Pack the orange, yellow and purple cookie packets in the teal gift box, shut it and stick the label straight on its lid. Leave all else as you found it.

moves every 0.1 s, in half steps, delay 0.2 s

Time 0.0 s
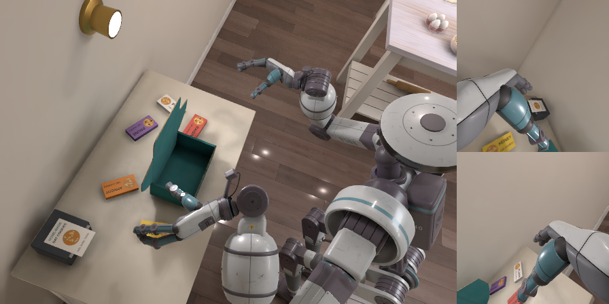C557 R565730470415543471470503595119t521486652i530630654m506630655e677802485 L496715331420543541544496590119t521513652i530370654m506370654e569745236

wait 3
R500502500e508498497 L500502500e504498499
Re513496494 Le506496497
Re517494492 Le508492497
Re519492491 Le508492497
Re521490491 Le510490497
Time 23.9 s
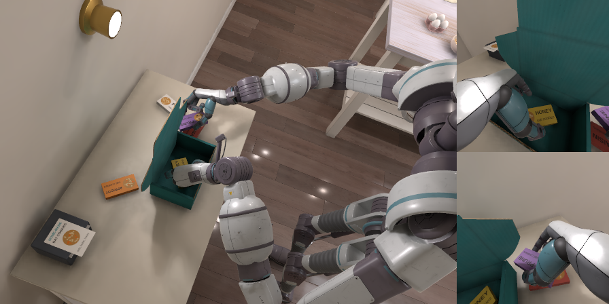C557 R521757438452574453436507576035t524519653i521593655m509556578e666731495 L512753382493583555591483537061t521497653i521386655m509446591e582739259

R518450407502536489500 L487466407509540504500m500500501
R492468393501534485500 L483484409509542504500m500500501
R471494388501530485500e374548383 L480514414511542502500
R457516388502528487500e380536382 L475534417511542502500
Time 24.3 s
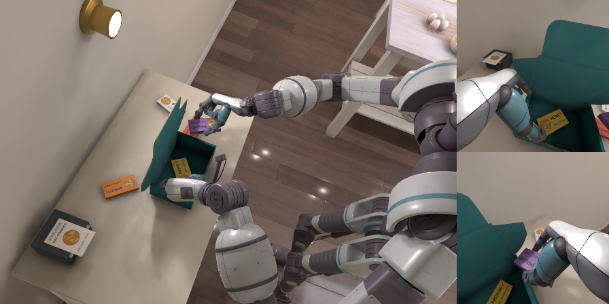C557 R527747425446576465455509589035t523520653i521593655m509556578e660738486 L511745366503580560598484516065t521501653i521384655m509446592e584727240

R448534396502526491500e396528383 L467558429511542502500
R447546403505524495500e417526384 L453568442513542501500
R450560414509524502500e442524396 L434570467513542501500
R454570428510524510500e461522408 L419562492511540502500
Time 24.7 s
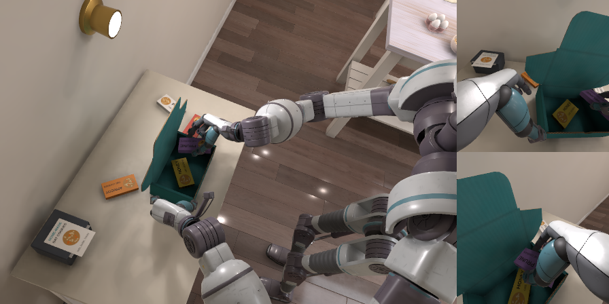C557 R519750405445580476474511596035t523520653i521594655m509556578e638746463 L506752352520577561598486486066t521501653i522384655m508446593e589711221

R465570450511520514500e482520430 L409542523507540505500
R477564470509516514500e496516450 L405522544506540507500
R489550486506512511500e504512469 L406502558506542509500
R497536495504508507500e505508483 L411494561504542509500
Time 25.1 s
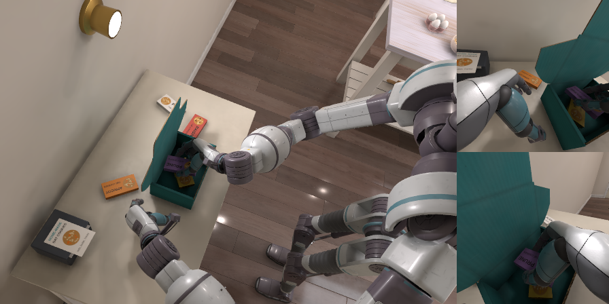C557 R510764393438578491488503599035t523520653i521594655m509556578e629750445 L491763351536573558590489458066t521501653i521384655m508446593e582713229

R500522500 L415494562504540509500
L419498562504540509500
L426508556504538507500
L436520548501532506500
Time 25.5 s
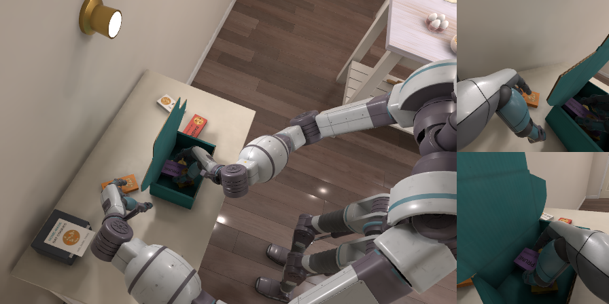C557 R509770391434575496493500600035t523520653i521593655m509556578e630752440 L472762364549573548572497431066t521501653i521384655m508446593e560719262

L456530534499524504500
L473530520499516504500
L489522506498508502500
L496510501
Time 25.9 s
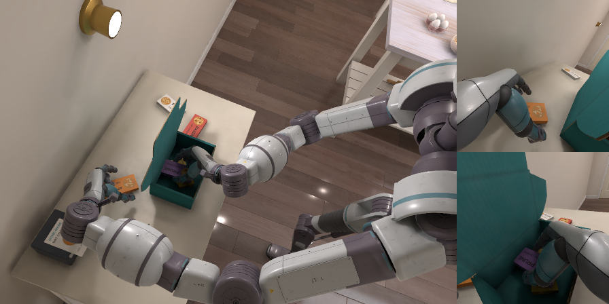C557 R509770392434575496493500600035t523520653i521593655m509556578e630752440 L463766372555574539559500419066t521501653i521384655m508446593e550715283

hold
hold
hold
L498502500t500496500i500503500
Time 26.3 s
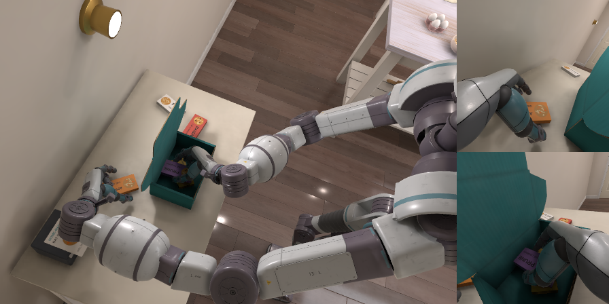C557 R509770392434575495493500600035t523520653i521593655m509556578e630752441 L462768372555574538557500418066t521501653i521384655m508446593e548714289

L496504503t500492500i500507500
L495508503t500489500i500510500
L495510503t500494500i500505500
L496512503t500496500i500505500
L498512500t500497500m500500499
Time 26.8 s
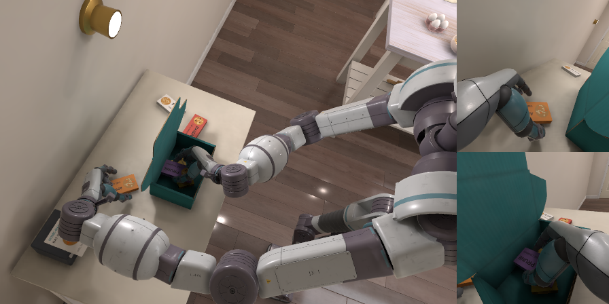C557 R509770392434575495493500600035t523520653i521593655m509556578e630752441 L461769373555574538557500418055t521493653i522390655m508446593e548714290

L500512500t500499500i500501500m500499500
L500512500t500498500i500502500m500499500
L500514500t499500500i500501500m500500501
L500514500t499500500
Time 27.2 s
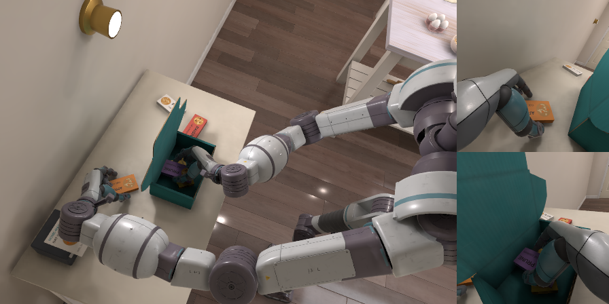C557 R509770392434575495493500600035t523520653i521593655m509556578e630752441 L461771373555574538557500418049t522489653i522395655m508445593e548714292

L500512500t500501500
L500500500i499499500
hold
hold
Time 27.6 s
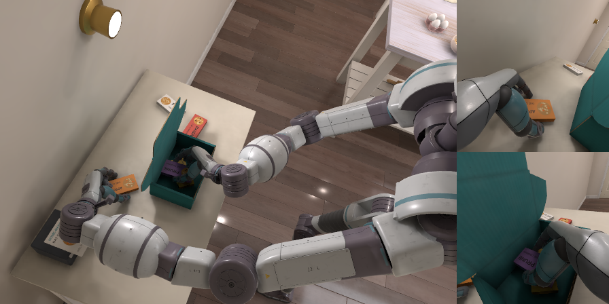C557 R509770392434575495493500600035t523520653i521593655m509556578e630752441 L461772373555574538557500418048t522489653i522396655m508445593e547714293

Li499499500
hold
hold
Lt500496500i500502500
Lt500493500i500506500
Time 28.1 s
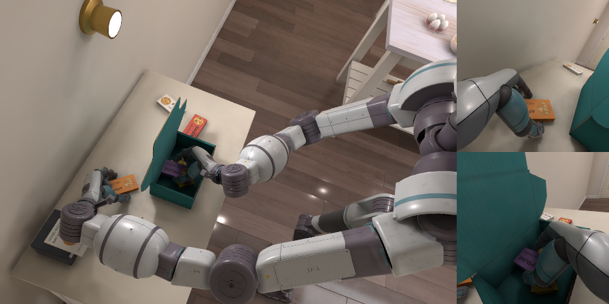C557 R509770392434575495493500600035t523520653i521593655m509556578e630752441 L461772373555574538557500418048t521489653i521396655m508445593e548714293

Lt500490500i500510500
Lt500489500i500512500
R500500500 Lt500489500i501511500
Lt500501500i500501500
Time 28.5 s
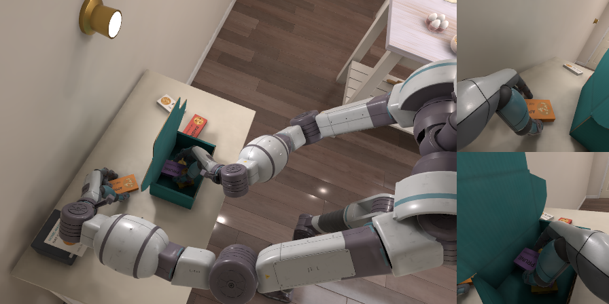C557 R509770392434575495493500600035t523520653i521593655m509556578e630752441 L461772373555574538557500418035t522480653i522404655m508445593e547714293

Lt500498499i500505499m500500498
Lt501493499i501510498m500501496
Lt501488498i501512498
Lm500500496
L500498500t500486498i501512498m500500496
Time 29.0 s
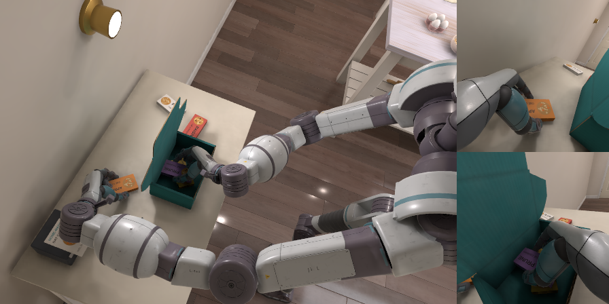C557 R509770392434575495493500600035t523520653i521593655m509556578e630752441 L461772373555574538557500418032t522479653i522407654m509446591e548714293

L500492500i501513498m500500496
Rt500513499 L500484500m500500496
L500476500m500500496
L500474500
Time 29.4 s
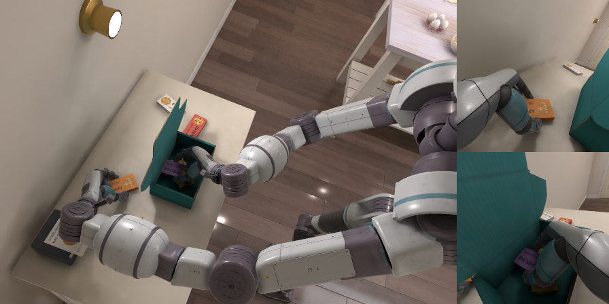C557 R509770392434575495493500600035t523520653i521593655m509556578e630752441 L461771373555574538557500418031t521478653i522407654m509446586e548714292

L500474500m500500496
L500480500
L500488500
Lm500498498
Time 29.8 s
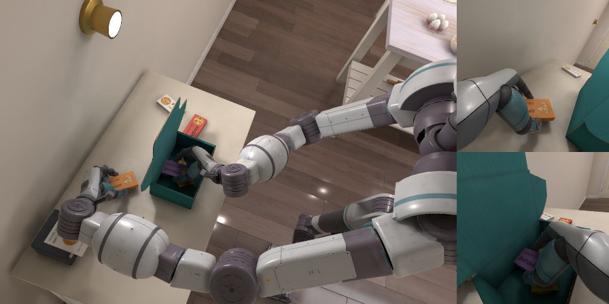C557 R509770392434575495493500600035t522520653i521593655m509556578e630752441 L461766373555575538557500418031t521478653i522407654m509446580e548713290

L500500500
hold
Rt501511499i501489498 L500500500
R500502500t500504500i500496500 L494488499502496500500
R500504500t500499500i500501500 L487472497502492500500
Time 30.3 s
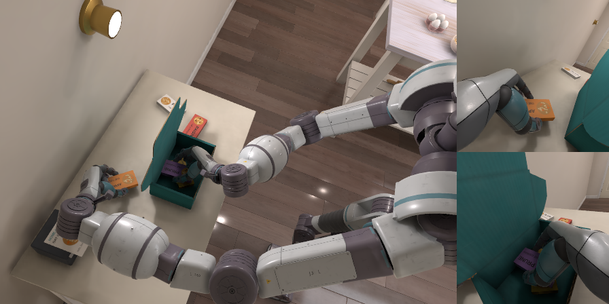C557 R509770392434575495493500600035t522519653i521593655m509556578e630752441 L461765373555574538557500418032t521478653i522407654m509444579e548713289

R500502500 L478452490502484498500
R500496500i500501500 L472436485500480498500
R501482504500498500500t500499500 L472418475502474498500
R504466507500496502500t500498500i500502500 L477402468502470498500e514484418
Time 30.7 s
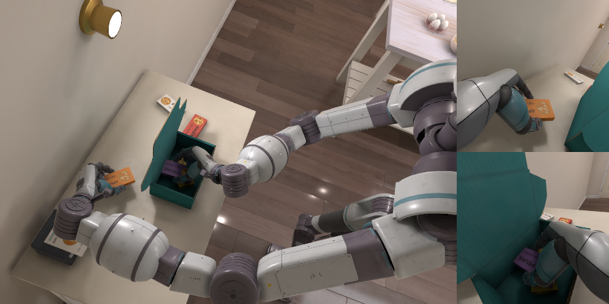C557 R509770392434575495493500600038t522517654i521595655m509556578e630752440 L457757371552573543564499424032t521478653i522407654m509444579e548712285

R512448520499492506500t500494500i500507500m500499504 L493396457504468497500e524484397
R519434535498488509500t500493500i500509500m500499507 L511394453504468499500
R528426556498484511500t500496500m500500507e536480586 L530398449504468499500
R535426572499480513500m500500508e550476604 L545402450502470502500
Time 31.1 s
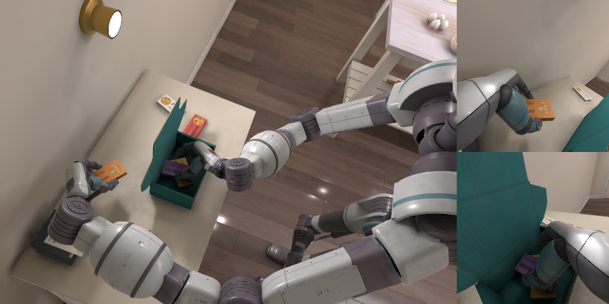C557 R510762394432573493489500599043t522514654i521600655m509555580e630752444 L454740365544572553577499437032t521478653i522407654m509444579e550709272

R540436586497480515500m500500507e569472615 L563414450502472502500
R544450593495480513500m500499506e583470614 L578426453502474502500
R541456600495482513500e589462612 L592436461502474502500
R538464605496484511500e594452609 L604450468502476502500
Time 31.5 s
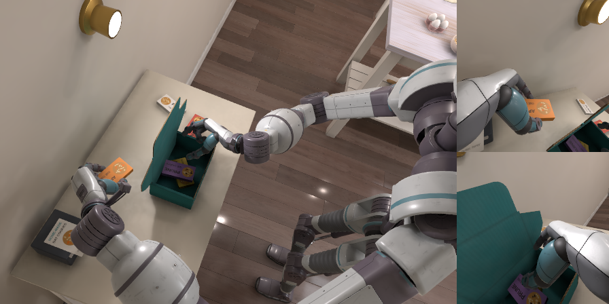C557 R517748408428567482476500597048t522511654i521604655m509555590e640747463 L463721356531572562589501454032t521478653i522407654m509444579e560705248

R530472606496484511500m500500501e595446605 L614478487500476500500
R523468610494482511500e594434601 L617494502500478500500
R515470611494482511500e591428596 L611524524500478500500
R508464611495482513500e586420589 L602544538500480500500
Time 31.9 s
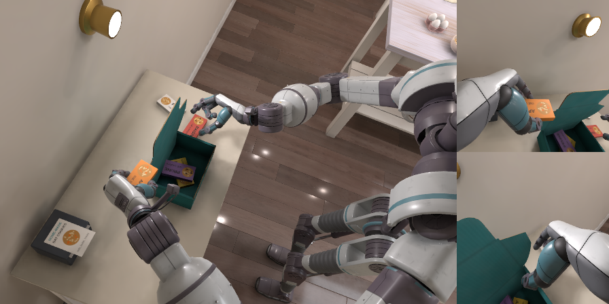C557 R524740431426560470463501593048t522511654i521605655m509554593e663735490 L487713351517573566596503473032t521478653i522407654m509444579e577695221

R504462601495482513500 L584562552500482498500
R502462587496482511500 L570572561500482498500
R501468565498486509500 L553580567500484498500
R501476547497490507500 L543586571500484498500
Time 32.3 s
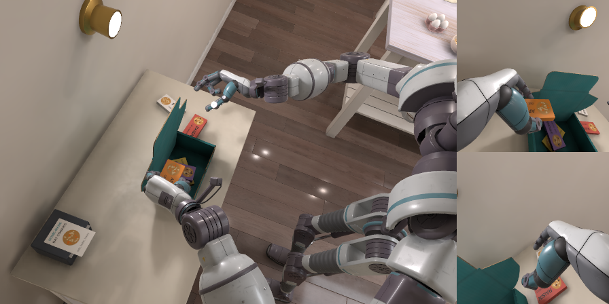C557 R526733449425553460453501588048t522511654i521605655m509554593e675723502 L503722359508573568599503485032t521478653i522407654m509444579e583697218

R503488524 L531588571500486498500
L525590572500486498500
R500500500 L515590572498488498500
L510590569498488498500
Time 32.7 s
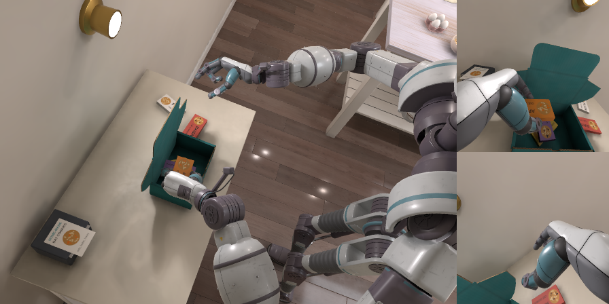C557 R526729456426550455448500585048t522511654i521605655m509554593e682714509 L511741374501573569600501497032t521478653i522407654m509444579e586722233

L504580558500490500500
L503570546500490500500
L500554529
L500538518500496500500e509522525
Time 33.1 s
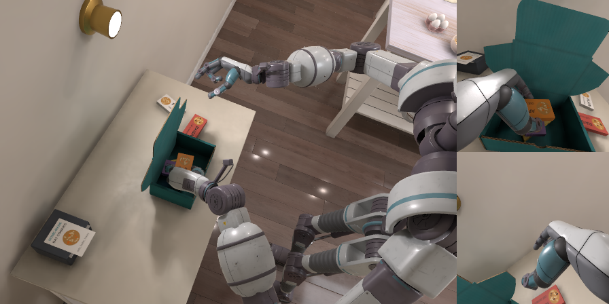C557 R526729457426550455448500585048t522511654i521605655m509554593e682715508 L512756385498573568600500503032t521478653i522407654m509444579e590735245

L499522506
L500510502500498500500
hold
hold
